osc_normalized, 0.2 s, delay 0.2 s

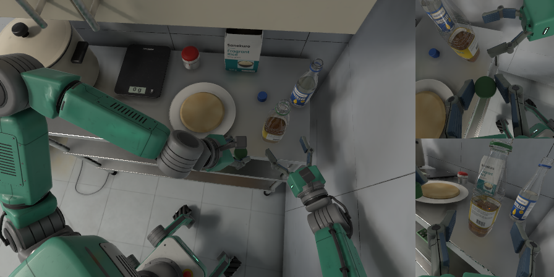R 623 -21 80, 44 88 -18, 90 -45 0, 88. L 520 51 112, 59 -26 -76, -40 -92 0, 36. Camera 360 -57 736, 19 30 -93, 70 -71 -9

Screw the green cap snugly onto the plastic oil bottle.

[0.036, 0.076, -0.010, 0.008, -0.009, -0.042, -0.52, 0.000, 0.000, 0.000, 0.000, 0.000, 0.000, 0.55]
